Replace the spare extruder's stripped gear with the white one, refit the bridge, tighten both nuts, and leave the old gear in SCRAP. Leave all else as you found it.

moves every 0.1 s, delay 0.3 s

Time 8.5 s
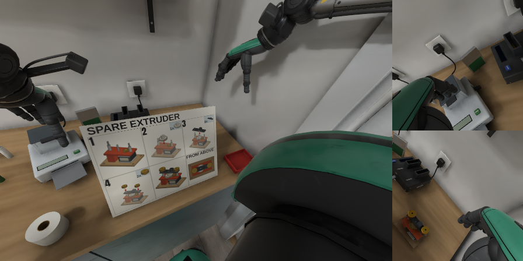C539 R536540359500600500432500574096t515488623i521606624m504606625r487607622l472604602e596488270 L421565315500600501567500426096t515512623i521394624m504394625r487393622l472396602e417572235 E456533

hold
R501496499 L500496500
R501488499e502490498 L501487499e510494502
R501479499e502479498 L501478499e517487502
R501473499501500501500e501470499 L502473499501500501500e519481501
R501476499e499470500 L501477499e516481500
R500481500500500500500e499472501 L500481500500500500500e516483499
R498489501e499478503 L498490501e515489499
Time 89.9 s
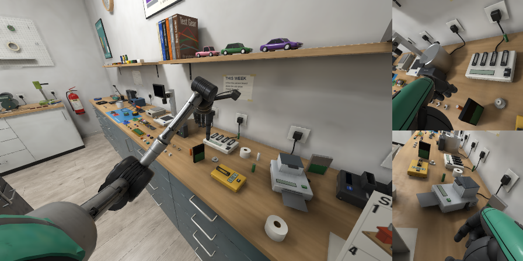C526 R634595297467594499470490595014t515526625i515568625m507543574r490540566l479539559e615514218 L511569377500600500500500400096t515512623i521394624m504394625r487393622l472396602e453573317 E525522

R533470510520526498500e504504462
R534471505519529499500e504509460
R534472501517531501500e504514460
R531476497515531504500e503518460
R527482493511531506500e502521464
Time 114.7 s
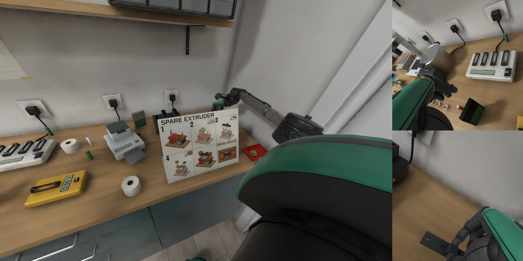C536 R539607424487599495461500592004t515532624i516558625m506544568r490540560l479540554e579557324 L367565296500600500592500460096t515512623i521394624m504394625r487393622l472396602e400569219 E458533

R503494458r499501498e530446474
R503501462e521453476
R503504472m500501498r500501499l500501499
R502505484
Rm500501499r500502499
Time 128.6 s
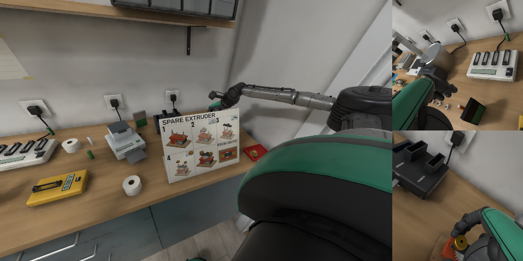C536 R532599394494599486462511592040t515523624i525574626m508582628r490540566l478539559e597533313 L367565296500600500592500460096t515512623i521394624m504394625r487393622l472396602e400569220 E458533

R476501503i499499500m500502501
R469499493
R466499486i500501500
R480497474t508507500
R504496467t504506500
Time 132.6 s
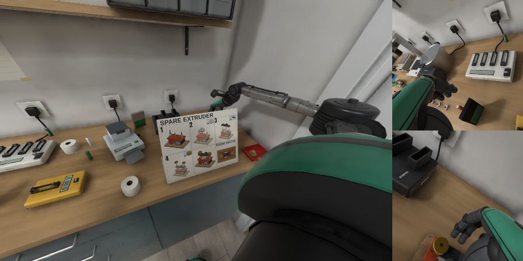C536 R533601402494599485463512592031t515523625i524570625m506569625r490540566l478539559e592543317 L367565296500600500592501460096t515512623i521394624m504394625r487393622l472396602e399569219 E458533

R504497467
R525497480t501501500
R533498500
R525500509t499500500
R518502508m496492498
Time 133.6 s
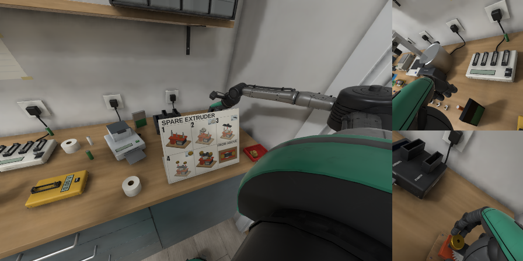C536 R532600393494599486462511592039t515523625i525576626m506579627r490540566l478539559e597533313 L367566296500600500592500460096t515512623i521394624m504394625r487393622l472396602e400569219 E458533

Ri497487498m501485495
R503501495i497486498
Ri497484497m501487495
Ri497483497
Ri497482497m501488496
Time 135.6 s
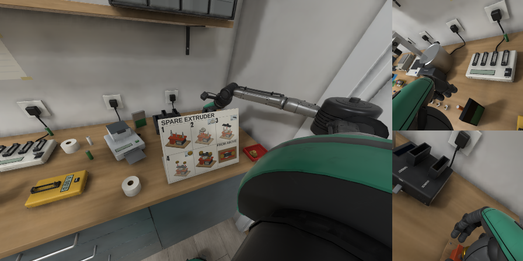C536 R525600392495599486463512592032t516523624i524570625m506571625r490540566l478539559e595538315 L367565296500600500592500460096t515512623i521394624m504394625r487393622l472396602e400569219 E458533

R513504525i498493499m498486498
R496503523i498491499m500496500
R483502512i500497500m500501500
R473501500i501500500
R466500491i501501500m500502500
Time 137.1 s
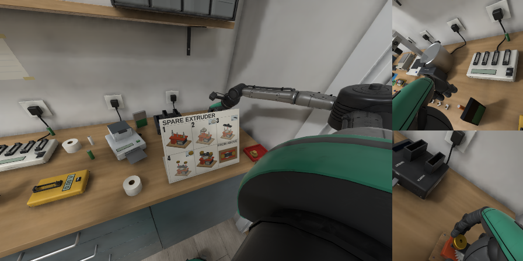C536 R532600394494599485461511592040t515523624i525573626m509582627r490540566l478539559e597532313 L367566296500600500592500460096t515512623i521394624m504394625r487393622l472396602e401569220 E458533

R474500499i500499500m500502501
R466499490i501501500
R469498482m500502500
R486496471t509507500
R511497470
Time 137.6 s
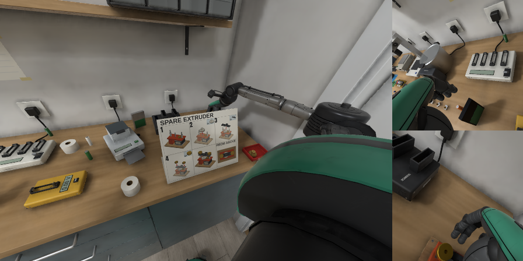C536 R530602401495599485463512592033t511521625i523570625m506569625r490540566l478539559e591546318 L367565296500600500592500460096t515512623i521394624m504394625r487393622l472396602e399569219 E458533

R529498486t501501500e515455484
R534499505t499500500
R534501516
R531502523m496492498
R515505527m496485497
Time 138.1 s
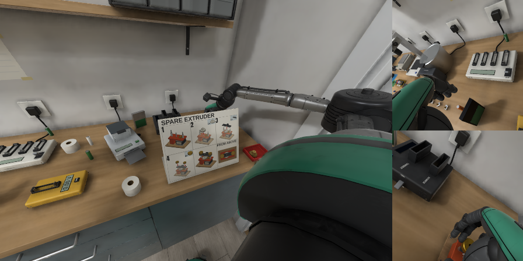C536 R527600391495599485462512592034t516523625i524571625m507574626r490540566l478539559e596534314 L367565296500600500592500460096t515512623i521394624m504394625r487393622l472396602e400569220 E458533

R499504525i496492499m499493499
R483502513i499497500m499500500
R474500499m500502501
R466499490
R469498482m501501500
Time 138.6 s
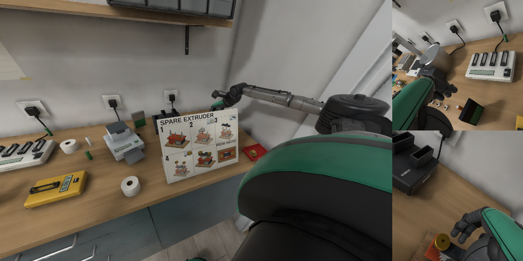C536 R534601401494599485462512592032t515523625i524571625m506568625r490540566l478539559e593541316 L367565296500600500592501460096t515512623i521394624m504394625r487393622l472396602e399569219 E458533

R487496471t507508500i500501500
R512497470t502503500
R529498486
R531499504
R523500509
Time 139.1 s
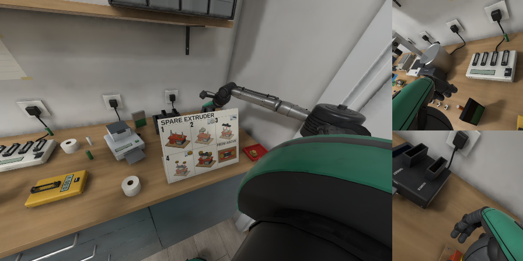C536 R523601395495599485463512592033t515522625i524570626m506570625r490540566l478539559e592544317 L367565296500600500592500460096t515512623i521394624m504394625r487393622l472396602e400569219 E458533

Rm496491498
R510502502m496485497
Ri499498500m497483497
R506502502501497500500m497481496
R502503508505485502500i498497499m497479495
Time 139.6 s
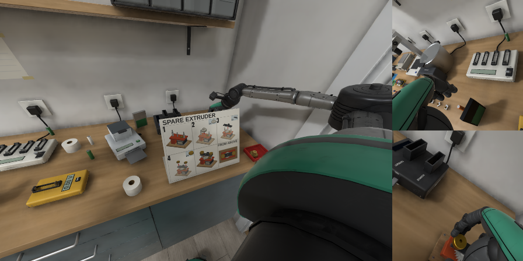C536 R532600393494599485462511592039t515523625i525572626m508582627r490540566l478539559e597532313 L367566296500600500592500460096t515512623i521394624m504394625r487393622l472396602e400569219 E458533

R500503512507480503500i498497499m498478494
R501502508505486502500i498498499m498481494
R501500503i499500500
Ri500501500m500493497
Rm501496498
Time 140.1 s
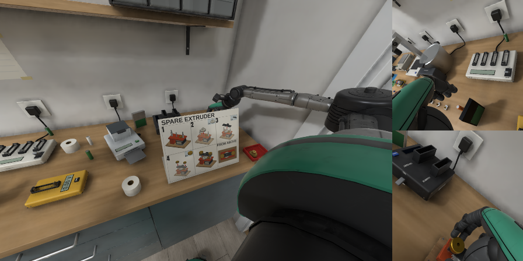C536 R530601396493599490444504583030t515523625i523570625m505567624r490540566l478539559e596535314 L367565296500600500592500460096t515512623i521394624m504394625r487393622l472396602e400569219 E458533

Rt500505500i501497501m502501501
Rt500506499i501491500m502504502
Rt500507499i500496500m501504502
Rt500506500i500496500
Rt500510498i499494498m500496499r500500499
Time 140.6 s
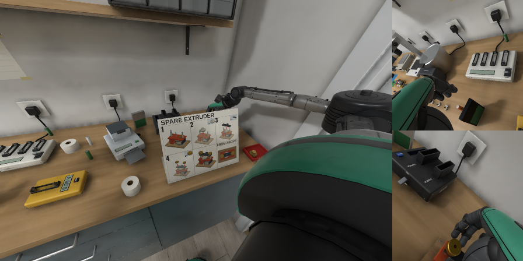C536 R530601397493599491443504582026t515525625i523569626m505564624r490540566l478539559e595536314 L367565296500600500592500460096t515512623i521394624m504394625r487393622l472396602e400569219 E458533

Rt503528489i498484495m500486495r500500497l501500498
Rt506544474i496475489m499476488
Rt507546470i496473488m499475487r500500497l501501497
R500499499501504500500t506546471i496472488r500500497
R501499500500515500500t506544472m501477489r500500497l501500498
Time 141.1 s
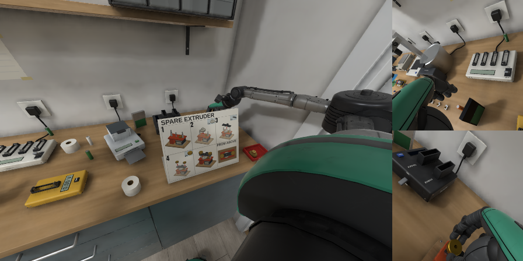C536 R530601397493599491443504582017t516533624i524565625m506565625r490540564l479539558e595536314 L367565296500600500592500460096t515512623i521394624m504394625r487393622l472396602e400569219 E458533

R500499499499527500500t506542475i497473489m501478490r500500497l500500498
R500500499499536500500t505538479i494478491m500480491r500500497l500500498
R499500498500539500500t505532484i493483493m498483492l500500498
R500499499500539501500t507524490i494486495m502488495r500501497l500501498
R500499500500534501500t509516495i495490497m501491497l500501498
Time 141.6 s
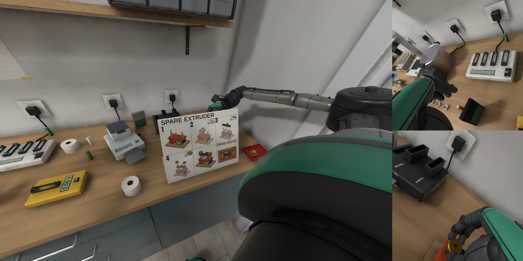C536 R530601397491599493465504594014t513534623i528562625m505565625r490540560l479540555e596533313 L367565296500600500592500460096t515512623i521394624m504394625r487393622l472396602e399569219 E458533

R501499500500521500500t511511497i496491497m501492497l500501498
R501499500t513511497i496492497m500492497r499501499
R500499499500502500500t512511497m500494498l500501499
Rt512515495i497488496m499493497r500502499
Rt512524490i497483494m499489495
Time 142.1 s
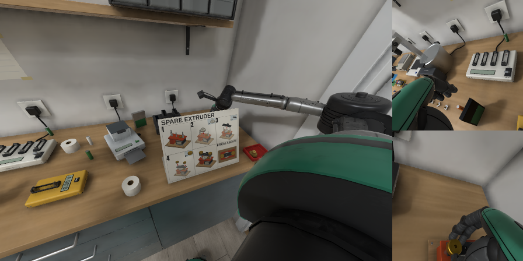C536 R530601397489599499517503598016t510533623i525565626m506564625r490541557l478541552e594538315 L367565296500600500592500460096t515512623i521394624m504394625r487393622l472396602e400569219 E458533

Rt509521493i497486496m499491497r500501500
Rt503506498i499496499m500498499r500499500
Rt500499500i500501500m501502501
R498498500t500498500i500502500m501503500
R499496500t501497500i500502500m501502500
R499491500t501497500i500502500m500502500
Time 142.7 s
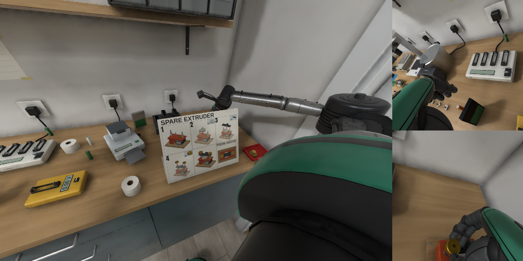C536 R530601397489599499518503598016t510533623i525566626m506563624r490542556l478542551e594538315 L367565296500600500592500460096t515512623i521394624m504394625r487393622l472396602e399569219 E458533

R501487500500499500500t502494501i500504500m500504500r500499502l500499501
R505488501500495500500t503494501i499502500m500505500r500498503l500500503
R511492503499492500500t503495501m500503501r500499506l500499504
R524495508499490500500t503498500l501498506
R535497513500488500500t502499500m500499500r500500503
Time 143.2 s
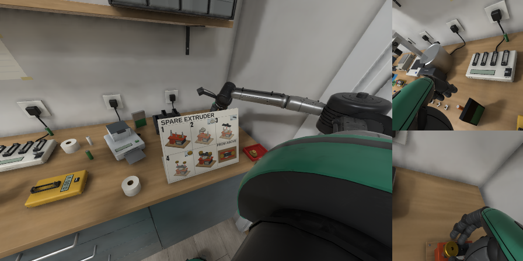C536 R531597397489599499515503599028t512526624i525570626m506569625r490540558l478541552e595536315 L367565296500600500592500460096t515512623i521394624m504394625r487393622l472396602e400569219 E458533

R546499518500487500500r500500502l501499503
R551503520500486500500r500500502l500500502
R550511519501484500500r500500502l500500502
R543521517501481499500r500500502
R531531512501481499500r500500502
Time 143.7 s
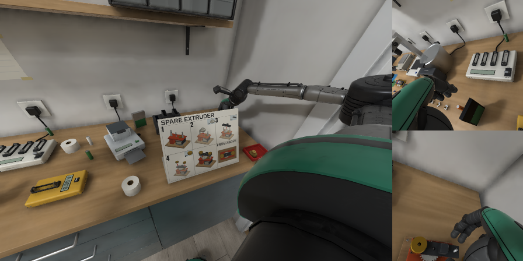C536 R549596404489599495494504600031t515524624i524570626m507570625r490540563l479539558e597526310 L367565296500600500592500460096t515512623i521394624m504394625r487393622l472396602e400569220 E458533

R519535507500484499500
R508530503500488500500
R502521501500492500500
R500510500
hold
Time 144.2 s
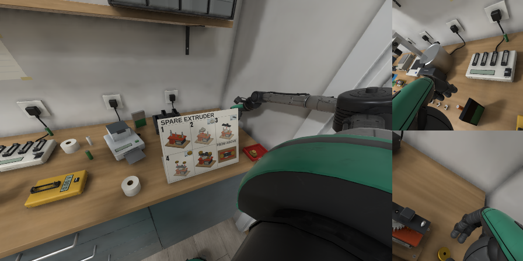C536 R563610409491599493466504594031t515524624i524570626m507570625r490540566l479539560e597535313 L367565296500600500592500460096t515512623i521394624m504394625r487393622l472396602e399569219 E458533

hold
hold
R500505499t500498500i500501499m500502500
R500510499
R499512499i500501500
R499511499
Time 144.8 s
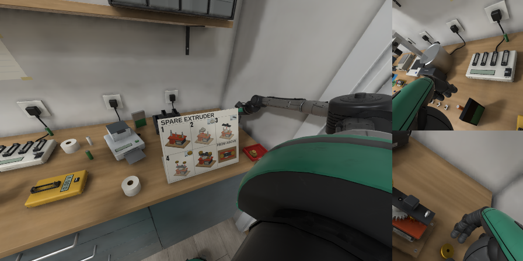C536 R563612409491599493463504593031t515524624i524570626m507570625r490540566l479539560e596537313 L367565296500600500592500460096t515512623i521394624m504394625r487393622l472396602e400569219 E458533

R500510499
R501509500
R500506500
hold
hold
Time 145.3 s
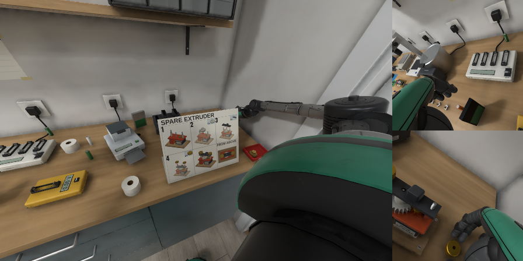C536 R563619409491599493463504593034t514522624i524571625m507572625r490540566l479539560e595539314 L367565296500600500592500460096t515512623i521394624m504394625r487393622l472396602e400569219 E458533

hold
Rt501503500i500497500m500498500
Rt501508500i500495500m500492500
Rt500507500i500494500m500490500
Rt500504500i500494500m500495500
Rt500503500i500495500m500496500
Rt500503499i500499499m500499499
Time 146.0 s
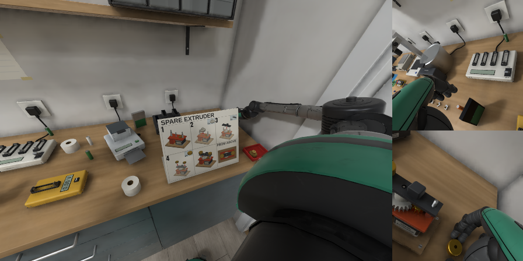C536 R563619409491599493463504593026t515527624i524568626m507567625r490540566l479539560e595540314 L367565296500600500592500460096t515512623i521394624m504394625r487393622l472396602e400569219 E458533

Rt500506499i499499499m500498499r500500497l500500497
Rl501500497
R500498500t501506499i499497500m500496499
R500493500r500500497l501501498
R500486500501499500500i500496499l500500498
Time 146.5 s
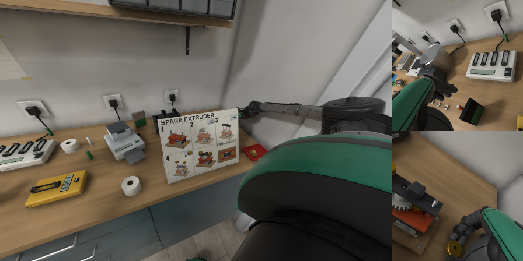C536 R563619409491599493463504593021t515529624i524564625m507564625r490540565l479539559e595540314 L367565296500600500592500460096t515512623i521394624m504394625r487393622l472396602e400569219 E458533

R501477500501498500500r500500497l500500498
R500468499500496500500
R496459498499494500500r500501498l500501498
R492455497500492500500
R486462495500491500500
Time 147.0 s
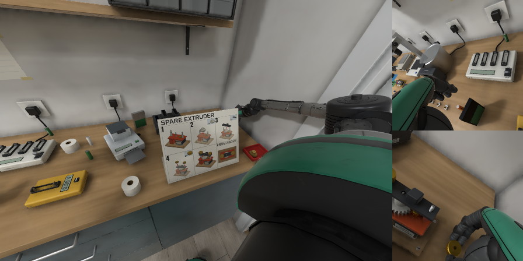C536 R563613409492599493461503592019t516529624i524564625m507564625r491540561l479539555e597536313 L367565296500600500592500460096t515512623i521394624m504394625r487393622l472396602e400569219 E458533

R480472493500491500500i500498500r499501499
R472486491499493500500
R470495491500494500500
R474504492500495500500
R484506494500496500500
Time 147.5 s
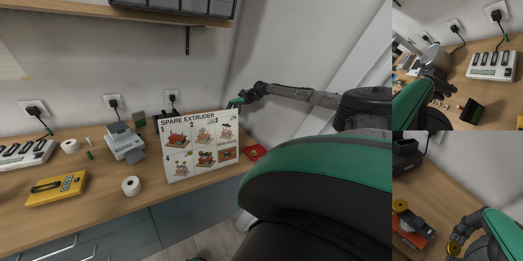C536 R558596407493599492450503586020t516529624i524564625m507564625r490541559l479540553e598533312 L367565296500600500592500460096t515512623i521394624m504394625r487393622l472396602e400569220 E458533

R492505497500497501500
hold
hold
hold
R500501501
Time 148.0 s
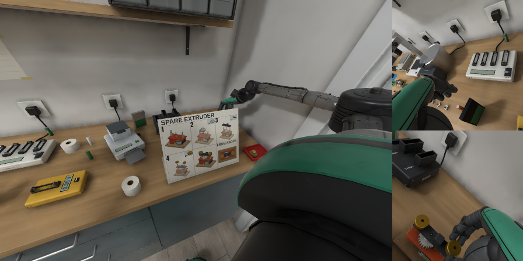C536 R547597403494599491443504582020t516529624i524564626m507564625r490541558l479541553e597534312 L367565296500600500592500460096t515512623i521394624m504394625r487393622l472396602e400569219 E458533

R501504502
R500506501
R500506500
R500505500
R500505500500502499500
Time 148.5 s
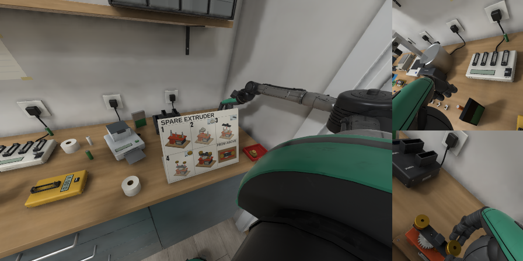C536 R547598404493599491443503582020t516529624i524564626m507564625r490541558l479541553e597535313 L367565296500600500592500460096t515512623i521394624m504394625r487393622l472396602e400569219 E458533

R500503499500513500500
R501501499500522500500
R501501499500518500500
R500501499500508500500t500506498i499497499r500501500
Rt500507498i499496499m499496499
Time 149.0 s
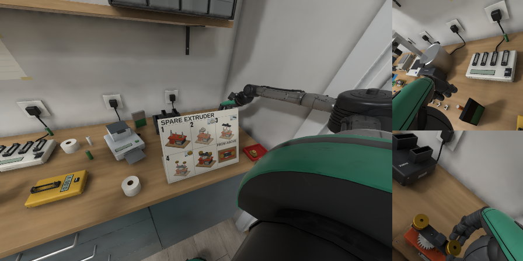C536 R547600404492599492452503588019t515529624i524564626m507564625r490541558l479541553e597534313 L367565296500600500592500460096t515512623i521394624m504394625r487393622l472396602e400569219 E458533

Rt500508498r500501499l500501499
R501500500t501506499i499497499
Rt500502500i500499500m500499500l500500499
R501499500t500499500i500501500m501501500r500499501l500499501
Rt500498500i500501500m501502500
R501499499499500500500t500498500i500502500m501502500
R504498492497500499500t500497500i500502500m500502500
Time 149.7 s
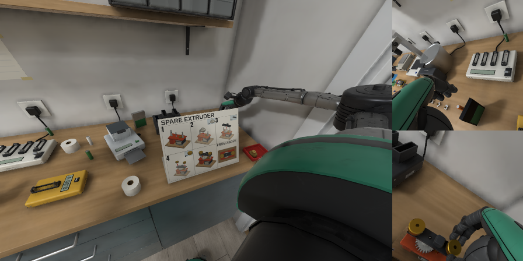C536 R547600404492599493463503593020t515529624i524565626m506564626r490542558l478541552e597532312 L367565296500600500592500460096t515512623i521394624m504394625r487393622l472396602e400569220 E458533

R509498487495500498500t500495500i500506500m500506500r500500501l501500501
R520499492i499504499m499504499r500499504l500500502
R526500503i498498498m499500498r500499504l500500503
R515501521i497491498m499498498r500499504l500500503
R495502531i498490498r500500503
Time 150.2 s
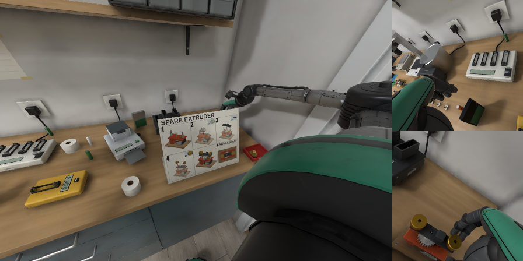C536 R549599401493599489463507593035t515525624i526577627m507574627r490541559l478540554e598530310 L367565296500600500592500460096t515512623i521394624m504394625r487393622l472396602e400569219 E458533

R479503520i500497500m500499500l500500502
R471502500r500500502
R469499485i500501501
R473497479l501500501
R484497476t509504500l501499501
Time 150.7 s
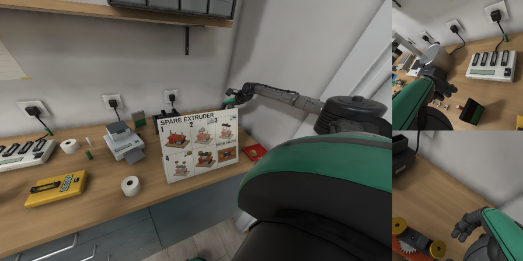C536 R549601409493599488463509592033t515523624i523570625m506572625r490540565l478540558e594540315 L367565296500600500592500460096t515512623i521394624m504394625r487393622l472396602e399569219 E458533

R501498478t505504500
R518499487t501501500
R529500498
R536501506i500497500m500497500
R535501511m499491498
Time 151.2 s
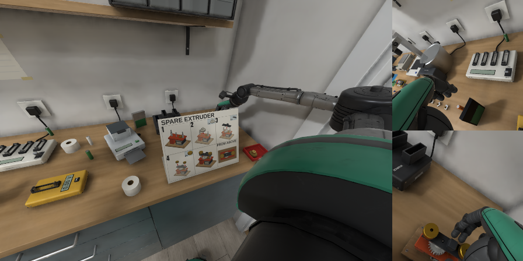C536 R543600400494599489463508593034t516523624i523572625m506572625r490540566l479539559e597533312 L367565296500600500592500460096t515512623i521394624m504394625r487393622l472396602e400569219 E458533

R518501523i499490499m499491498
R496502531i498488498m500498499
R479503520i500497499
R471502500i500501500m500501501
R470499485m500501501
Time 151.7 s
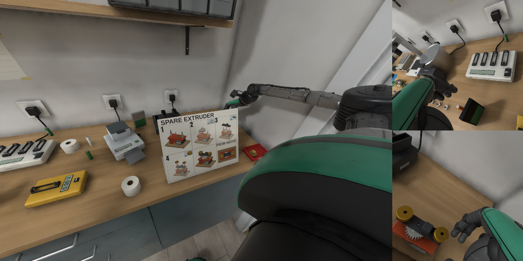C536 R554600407493599488463508592032t515523624i524570625m506569625r490540566l479539559e597532312 L367565296500600500592500460096t515512623i521394624m504394625r487393622l472396602e399569220 E458533

R473498479
R484497477t508504500i500501500
R501498478t504504500
R518499487t501501500
R529500498t499500500
